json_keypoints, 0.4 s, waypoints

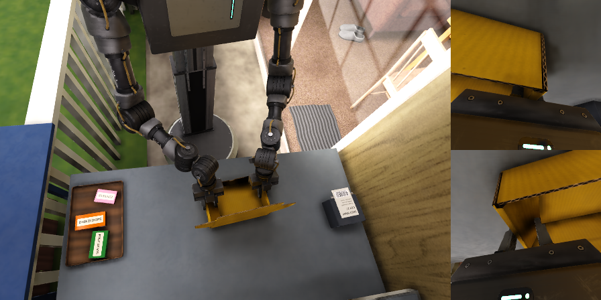R 573 -97 57, 44 -2 -90, 5 100 0, 36. L 582 130 21, 44 -2 -90, 5 100 0, 9. Base. Camera 742 -162 1023, -36 18 -91, 28 96 8
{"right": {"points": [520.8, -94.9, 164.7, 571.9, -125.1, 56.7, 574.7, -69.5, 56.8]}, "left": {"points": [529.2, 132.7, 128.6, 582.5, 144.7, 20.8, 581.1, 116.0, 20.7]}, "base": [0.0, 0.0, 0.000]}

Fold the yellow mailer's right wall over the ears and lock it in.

{"right": {"points": [518.5, -97.1, 134.6, 572.1, -118.3, 27.6, 574.0, -80.5, 27.7]}, "left": {"points": [529.3, 132.8, 126.5, 584.2, 140.5, 19.6, 583.2, 120.5, 19.5]}, "base": [0.2, 0.0, 0.000]}
